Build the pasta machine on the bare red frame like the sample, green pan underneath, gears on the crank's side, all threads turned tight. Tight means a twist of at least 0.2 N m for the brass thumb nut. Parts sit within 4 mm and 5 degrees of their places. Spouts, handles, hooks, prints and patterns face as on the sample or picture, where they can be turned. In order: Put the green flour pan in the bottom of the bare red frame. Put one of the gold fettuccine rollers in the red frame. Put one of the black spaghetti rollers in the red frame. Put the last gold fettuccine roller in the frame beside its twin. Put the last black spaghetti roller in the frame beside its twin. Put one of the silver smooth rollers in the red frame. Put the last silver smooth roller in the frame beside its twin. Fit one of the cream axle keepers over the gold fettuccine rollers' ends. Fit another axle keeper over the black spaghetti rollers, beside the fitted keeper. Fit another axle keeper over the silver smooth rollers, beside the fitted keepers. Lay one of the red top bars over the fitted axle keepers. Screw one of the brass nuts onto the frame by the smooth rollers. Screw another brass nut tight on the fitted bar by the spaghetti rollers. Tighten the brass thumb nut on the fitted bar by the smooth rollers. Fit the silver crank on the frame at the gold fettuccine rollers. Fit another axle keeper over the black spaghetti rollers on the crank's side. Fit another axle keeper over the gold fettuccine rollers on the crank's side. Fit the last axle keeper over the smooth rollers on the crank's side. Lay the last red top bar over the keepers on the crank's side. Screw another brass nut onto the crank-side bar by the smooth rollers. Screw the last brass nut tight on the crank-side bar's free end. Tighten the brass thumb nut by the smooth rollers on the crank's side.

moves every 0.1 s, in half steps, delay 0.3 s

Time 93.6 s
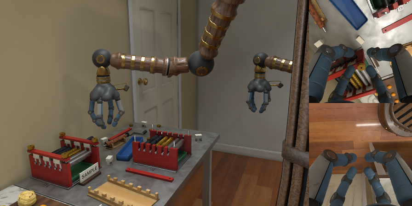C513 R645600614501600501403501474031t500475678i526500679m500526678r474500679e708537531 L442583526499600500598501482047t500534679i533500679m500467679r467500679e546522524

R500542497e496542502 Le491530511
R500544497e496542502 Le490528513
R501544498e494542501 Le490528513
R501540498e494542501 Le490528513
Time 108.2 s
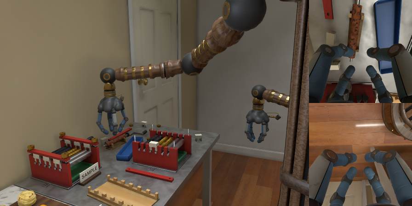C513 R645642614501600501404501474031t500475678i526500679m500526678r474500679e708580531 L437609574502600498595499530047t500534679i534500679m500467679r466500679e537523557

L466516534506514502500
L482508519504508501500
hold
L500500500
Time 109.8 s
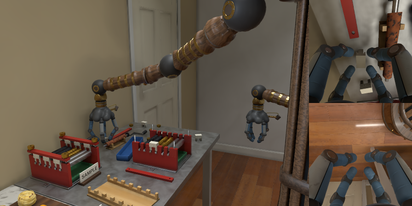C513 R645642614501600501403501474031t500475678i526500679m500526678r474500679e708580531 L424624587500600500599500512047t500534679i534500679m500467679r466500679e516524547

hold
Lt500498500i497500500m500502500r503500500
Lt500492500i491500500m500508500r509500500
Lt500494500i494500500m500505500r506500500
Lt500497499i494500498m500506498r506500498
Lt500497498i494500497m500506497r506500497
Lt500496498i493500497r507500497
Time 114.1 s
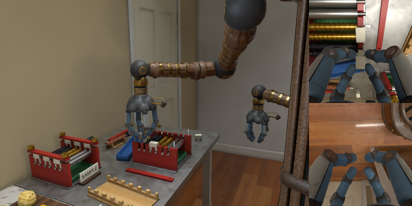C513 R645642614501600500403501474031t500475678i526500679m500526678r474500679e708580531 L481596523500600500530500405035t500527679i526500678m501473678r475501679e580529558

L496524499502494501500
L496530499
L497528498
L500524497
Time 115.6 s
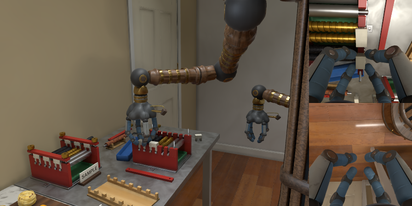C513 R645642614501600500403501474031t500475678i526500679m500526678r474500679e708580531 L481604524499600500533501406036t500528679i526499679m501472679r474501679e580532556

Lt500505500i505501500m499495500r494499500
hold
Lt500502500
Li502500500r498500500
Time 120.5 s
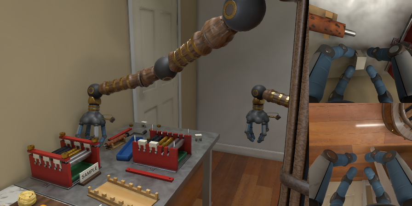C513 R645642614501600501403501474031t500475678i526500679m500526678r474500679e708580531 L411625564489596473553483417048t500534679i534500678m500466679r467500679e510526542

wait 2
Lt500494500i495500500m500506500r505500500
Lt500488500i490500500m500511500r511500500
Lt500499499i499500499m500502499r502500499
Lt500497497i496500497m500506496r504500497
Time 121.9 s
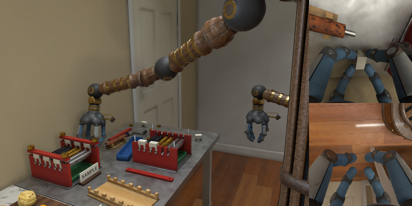C513 R645642614501600501403501474031t500475678i526500679m500526678r474500679e708580531 L412624564489596473553483417039t500529679i526500677m500471679r475500677e511526542

L501444498
L502418497e521470529
L509400495e526462538
L515392491e532464538
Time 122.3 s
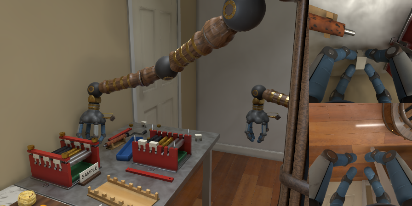C513 R645642614501600501403501474031t500475678i526500679m500526678r474500679e708580531 L412620564489596473553483417039t500529679i526500677m500471679r475500677e514525545

L521390486498502499500e537468534
L526390483e538466533
L537396476497502500500e546474532
L548402472497504500500e555478531
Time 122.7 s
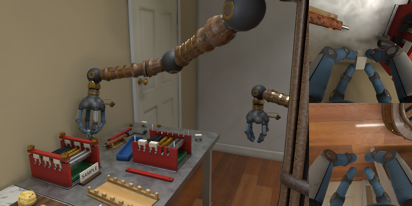C513 R645642614501600500403501474031t500475678i526500679m500526678r474500679e708580531 L414598563489596474552484416038t500529679i526500677m500471679r475500677e523517554

L558410465498504499500e560484527
L568418459498504499500e564486525
L576432455497504498500e571494520
L582442450497504498500e574500515
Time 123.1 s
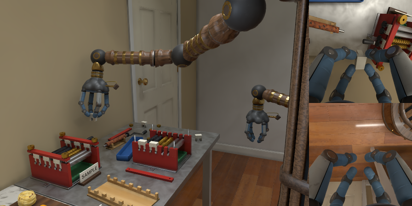C513 R645642614501600500403501474031t500475678i526500679m500526678r474500679e708580531 L423576558487596475550484415038t500529679i526500677m500471679r475500677e537512561

L588454447497506498500e578506511
L592464445497506498500e579510506
L593472443497506498500e578516501
L594480442497506498500e582520496
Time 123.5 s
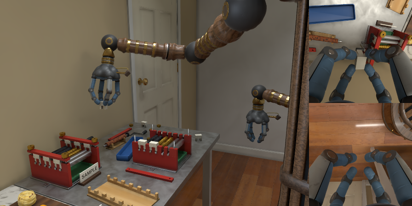C513 R645642614501600500403501474031t500475678i526500679m500526678r474500679e708580531 L440562548486596475547484413038t500529679i526500677m500471679r475500677e555511565

L594484442497506498500e580520492
L597488441497506498500e581520488
L597488441497506498500e584520484
L597488441497506498500e579518481
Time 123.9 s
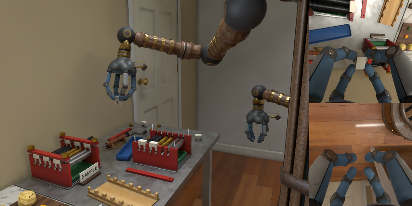C513 R645642614501600500403501474031t500475678i526500679m500526678r474500679e708580531 L461556536485596476542484411038t500529679i526500677m500471679r475500677e574515565

L594490442497506498500e580518476
L594494442498506499500e581518472
L589506445498506499500t500497499i498501499e578522465
L581526449497504498500r502499498e577530457
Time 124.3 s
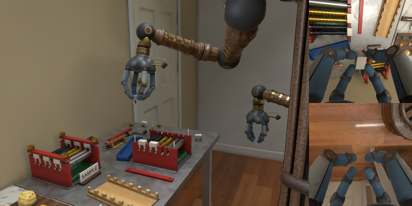C513 R645642614501600500403501474031t500475678i526500679m500526678r474500679e708580531 L485553523483596476536483408038t500529679i526500677m500471679r475500677e593519560

L565546460497504498500
L545566472
L526576480
L513576487
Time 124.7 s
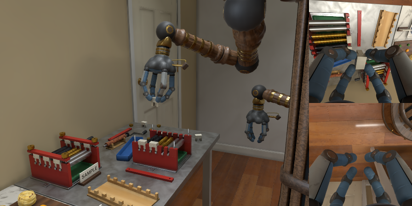C513 R645642614500600500403501474031t500475678i526500679m500526678r474500679e707580531 L502557514482596477533483407039t500529679i525500677m500471679r476500676e611526550

L505574494
L501574498
L501574498e516518477
L500574497r501500500
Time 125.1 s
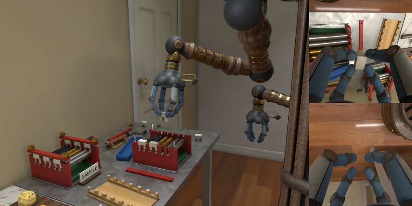C513 R645642614501600500404501474031t500475678i526500679m500526678r474500679e707580532 L507573510483595476532482407039t500529679i525500677m500471679r476500676e618535541

L500564497
L500548497
L500528497
L501510498
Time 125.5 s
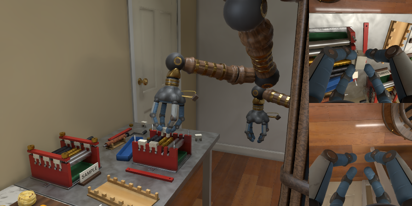C513 R645642614501600500403501474031t500475678i526500679m500526678r474500679e707580532 L507590510483595475532482407039t500529679i525500677m500471679r476500676e621539535

hold
hold
hold
hold
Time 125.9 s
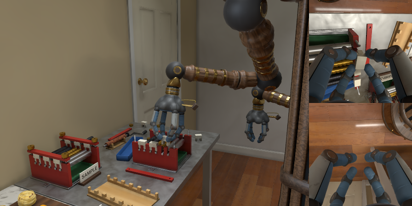C513 R645642614501600500403501474031t500475678i526500679m500526678r474500679e707580532 L507595510483596476532482407039t500529679i525500677m500471679r476500676e622540534

L498500496
L497502498
L497502498
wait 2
L498502496507492495500
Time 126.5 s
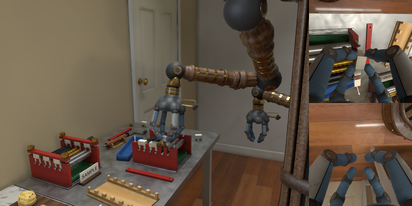C513 R645642614501600500403501474031t500475678i526500679m500526678r474500679e707580532 L507596510483596476532482407039t500529679i525500677m500471679r476500676e622541534

L498506496510482490500
L497512498511478489500
L496516499510480490500
L498524496505488494500
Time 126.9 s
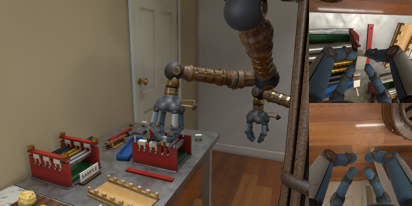C513 R645642614500600501403501474031t500475678i526500679m500526678r474500679e707580532 L507596510488597479538485409039t500529679i525500677m500471679r476500676e618539538

L500530497
L500524497
L500516497
L500508497
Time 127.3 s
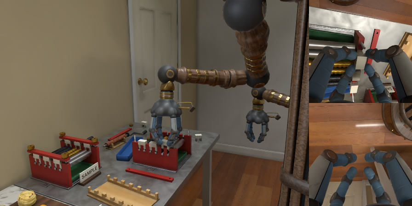C513 R645642614501600500403501474031t500475678i526500679m500526678r474500679e707580531 L507602510494598482546486412039t500529679i525500677m500471679r476500676e612539541

hold
L500500497
hold
Lt500497499m499505498r501501500
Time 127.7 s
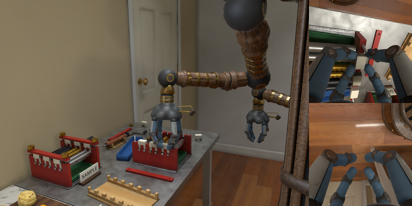C513 R645642614501600500403501474031t500475678i526500679m500526678r474500679e707580531 L507604510494598482545486412039t500529679i525500677m500471679r476500676e613539541

Lt500499500i499500500m500502499r501500500
Lt500501500i501500500m500499500r499500500
Lt500501500i502500500m500498500
Lt500502500i503500500m500498500r498500500
Lt500503500i503500500m500498500r497500500
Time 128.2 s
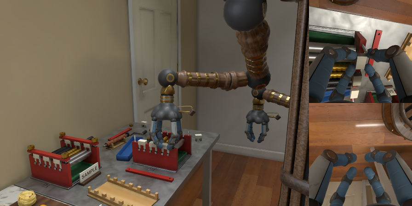C513 R645642614501600500403501474031t500475678i526500679m500526678r474500679e707580531 L507604510494598482545486412040t500530679i525500677m500470679r475501677e613539541

Li503500501m500497500r496499501
Li504500501r495499501
Li504500502r495499502
hold
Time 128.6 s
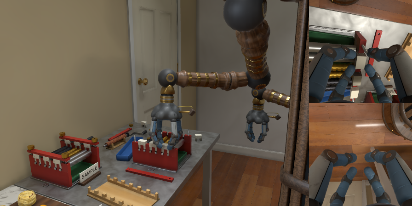C513 R645642614501600500403501474031t500475678i526500679m500526678r474500679e707580531 L507604510494598482545486412046t500533679i529500677m500468679r472501677e613539541

Li502500501r497500501
Li502500500
L500498497
L500490497i501500500
L500478497
L500466497
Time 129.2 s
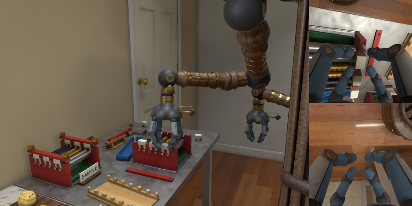C513 R645642614501600500403501474031t500475678i526500679m500526678r474500679e707580531 L507604510494598482545486412048t500534679i533500678m500466679r467500679e613539541

L498460499
L500466497
L500476497
hold
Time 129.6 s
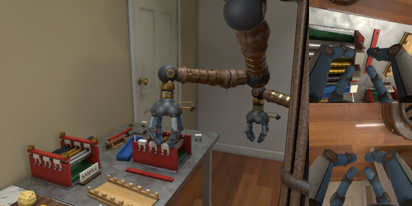C513 R645642614501600500403501474031t500475678i526500679m500526678r474500679e707580531 L507597510494598482545487412048t500534679i534500678m500466679r467500679e612538542

hold
L500500497
hold
hold
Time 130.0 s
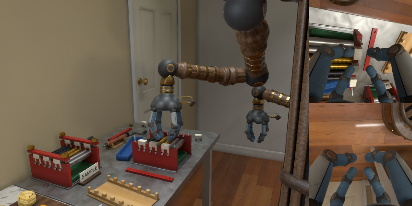C513 R645642614501600500403501474031t500475678i526500679m500526678r474500679e707580531 L507594510494598482545486412048t500534679i534500678m500466679r467500679e612537543

Lt500490500i499499502m499501502r500500503
Lt500470497i498497506m499503504r502499506
Lt500450487i501496510m499502508r502497509
Lt500452482i499496508m499502508r496497508
Lt500468483i496497503m500503504r504498503
Lt500485490i494498500m500506500r506499500
Lt500496497i497499500m500502500r504500500
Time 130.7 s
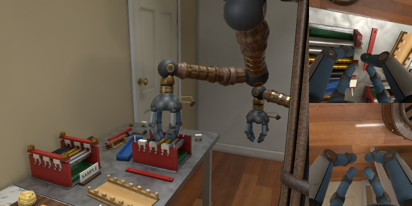C513 R645642614501600500403501474031t500475678i526500679m500526678r474500679e707580531 L507594510494598482545486412009t500494673i536497688m499466687r465498687e612537543

Lt500502502i496501497m500504497r504500497
Lt500510507i494503483m500507483r505502483
Lt500516511i497504461m501506460r504503461
Lt500521514i508504451m501495450r492503451
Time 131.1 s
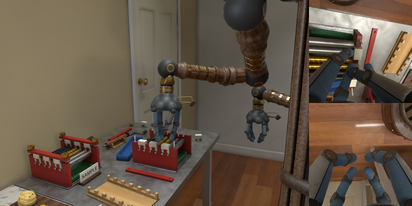C513 R645642614501600500403501474031t500475678i526500679m500526678r474500679e707580531 L507594510494598482545486412000t500475663i531495689m499467689r468497689e612537543

Lt500518512i513503463m501496457r487501463
Lt500513507m500497479
Lt500505502i506500494m500495496r495500494
Lm500498497
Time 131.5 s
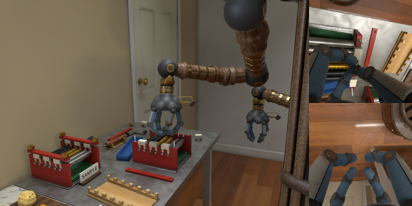C513 R645642614501600500403501474031t500475678i526500679m500526678r474500679e707580531 L507594510494598482545486412001t500492675i526499643m500471646r474500643e612537543

L500500497501496498500t500502501i501500499
L495502496504484501500
L491504493507466501500m500500499e471476531
L483506489512442501500e450462547
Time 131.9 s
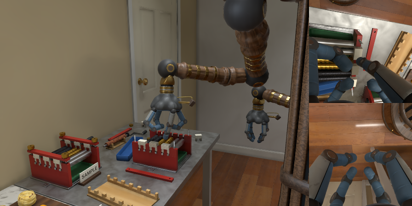C513 R645642614501600500403501474031t500475678i526500679m500526678r474500679e707580531 L507594510495598482546486412014t500499678i534500632m500466634r466500632e611537544

L476510486516422502500e433454556
L474512485519412502500e420450557
L475512483519406502500e415446553
R500498497 L475510483517404498500e408444549
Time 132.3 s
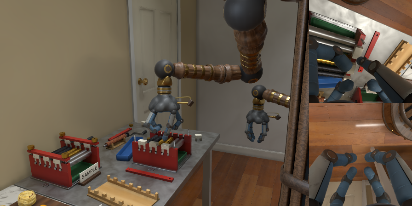C513 R645642614500600500403501474031t500475678i526500679m500526678r474500679e707580531 L504595509499599488573492432015t500500679i534500632m500466632r466500632e600529553

L477510484517406495500e401442542
L474512485515406491500e395442537
L475512483514406488500e388444526
L475512483514406486500e382444517
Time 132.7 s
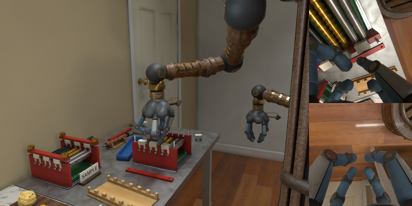C513 R645642614500600501403501474031t500475678i526500679m500526678r474500679e708580531 L499598507503600502600497497015t500500679i534500632m500466632r466500632e579517563

L475516483512408484500e384450505
L480538487511422486500e403468497
L486560489509440489500
L493568492505466494500
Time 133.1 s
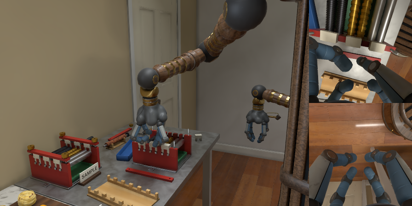C513 R645642614500600500403501474031t500475678i526500679m500526678r474500679e708580531 L493601504506598517576485564015t500500679i534500632m500466632r466500632e553505567

L498566496501488498500
L501552498
L501536498
L500518497
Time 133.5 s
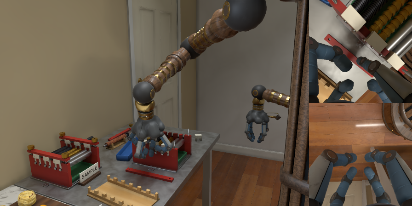C513 R645642614501600501403501474031t500475678i526500679m500526678r474500679e708580531 L491614503506597524545476586015t500500679i534500632m500466632r466500632e541508564

hold
hold
hold
hold
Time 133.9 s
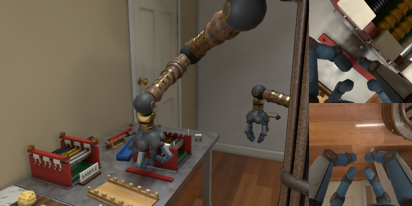C513 R645642614501600500403501474031t500475678i526500679m500526678r474500679e708580531 L491621503505597524545476586015t500500679i534500632m500466632r466500632e542511563

L501502498
L501506498
L500510497
L500510497500500503500
L500510497
L500510497
